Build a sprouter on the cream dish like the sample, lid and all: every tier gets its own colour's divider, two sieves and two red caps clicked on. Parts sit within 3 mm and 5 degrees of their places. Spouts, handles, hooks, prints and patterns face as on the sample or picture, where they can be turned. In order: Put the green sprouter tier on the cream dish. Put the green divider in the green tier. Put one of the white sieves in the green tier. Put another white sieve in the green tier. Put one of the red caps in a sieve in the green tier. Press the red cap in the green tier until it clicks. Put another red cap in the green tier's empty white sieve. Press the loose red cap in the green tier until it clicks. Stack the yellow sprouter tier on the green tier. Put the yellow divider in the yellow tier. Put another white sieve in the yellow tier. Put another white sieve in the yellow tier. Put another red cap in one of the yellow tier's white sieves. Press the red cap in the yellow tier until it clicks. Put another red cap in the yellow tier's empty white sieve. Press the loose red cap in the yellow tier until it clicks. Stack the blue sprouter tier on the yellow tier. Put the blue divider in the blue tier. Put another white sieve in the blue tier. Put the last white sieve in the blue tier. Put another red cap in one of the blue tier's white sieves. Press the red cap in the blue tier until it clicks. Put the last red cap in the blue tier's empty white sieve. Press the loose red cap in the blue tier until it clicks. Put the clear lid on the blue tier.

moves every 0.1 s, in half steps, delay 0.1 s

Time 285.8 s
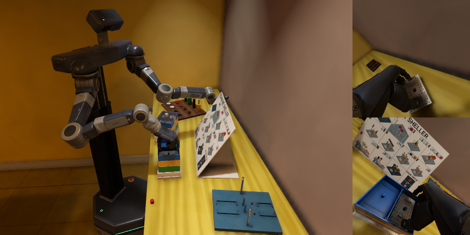C527 R486656482500600501600500506046t514506625i514590625m506544565r490542558l478541552e386626466 L577679616521597487446500416033t515486625i515421625m506455563r490458556l478458551e477621575

R476468450499514496500i501487501 L487390493500502500500e498450473
R471482436499516494500t501510500i501486501 L474396486500506500500e486452468
R475494444499514494500t501509500i501488500r500500502l500500502 L461400479500508500500e475452464
R475508444499514496500t500508500i500494500 L449410471500510500500e460456459
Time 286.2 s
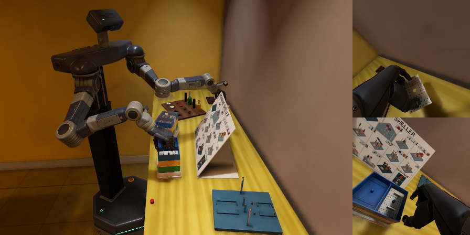C527 R481651470504600501600496495027t515518625i515575626m506544574r490541566l479539559e379626466 L572656613520597486443500418033t515486625i515421625m506455563r490458556l478458551e474610568

R469522428499518494500t500507500i500494500 L439424462500512500500
R464538419497522493500t500500499i500496499 L428438456500516502500
R466552423497522493500t501505498i501490498m500500498r500500498l500501499 L418450452500518502500
R473554437497516493500t500501500i500498500m499500500r500499500l500501500 L413462448500518500500e414480463
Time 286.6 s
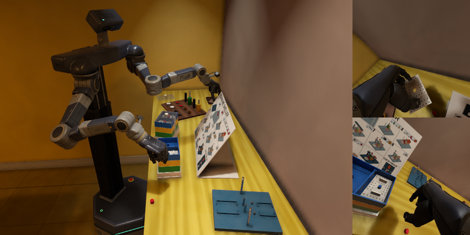C527 R475660452509600499598491480018t515523624i516568625m507544574r490541566l479539559e371632470 L557641602518597484434500425033t515486625i515421625m506455563r490458556l478458551e459604558

R480546453497512495500t500506499i500496499m500500499r500500499l500500499 L413470446500518500500e409482468
R482548459497512497500t500508499i500494499m500500497r500500497l501500498e488518516 L413474446500518502500e409490478
R480562453497514495500t500499500i499500500m500500501r500500501l501500501e489522520 L414476444500518502500e407496486
R480572453497514495500t500497501i499504501e493526525 L417478439500518500500e404496491
